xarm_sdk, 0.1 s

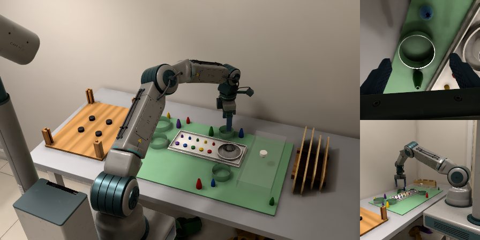R 705 -109 79, -1 0 -100, -88 -48 1, 83. Base. Camera -516 -505 1026, 72 36 -59, 42 -90 -4
arm.set_servo_cartesian([705.3, -109.3, 79.2, 179.6, 0.0, -61.5])
arm.set_gripper_position(644)
base.move(0.0, 0.0, 0.0)

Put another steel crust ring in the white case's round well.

arm.set_servo_cartesian([710.4, -107.9, 75.7, 179.9, 0.0, -61.5])
